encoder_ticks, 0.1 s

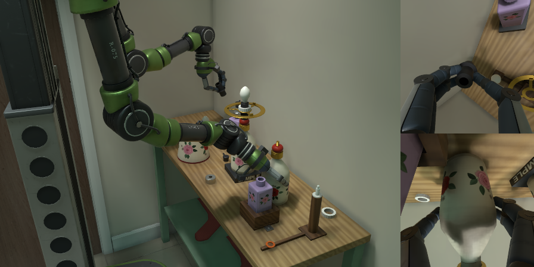R joints -22 1 70 -61 -53 -36, 579 -117 93, 66 17 -73, -26 97 0, 84, tips 0 -51 145, 12 51 146, -12 50 147. L joints 25 10 94 5 -111 -3, 548 413 231, 53 13 -84, -77 -35 -54, 18, tips 0 17 144, 12 -18 146, -12 -18 146. Torso joints 776. Base. Camera 90 -1108 792, 21 87 -44, 97 -25 -3
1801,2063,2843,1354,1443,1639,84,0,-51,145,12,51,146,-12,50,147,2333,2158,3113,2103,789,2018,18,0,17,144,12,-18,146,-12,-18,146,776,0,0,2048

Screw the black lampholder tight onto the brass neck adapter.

1800,2062,2843,1353,1442,1640,70,0,-21,141,12,26,144,-12,26,145,2253,2152,3168,2196,794,2205,3,0,-1,136,12,-1,140,-12,-2,140,776,0,0,2048
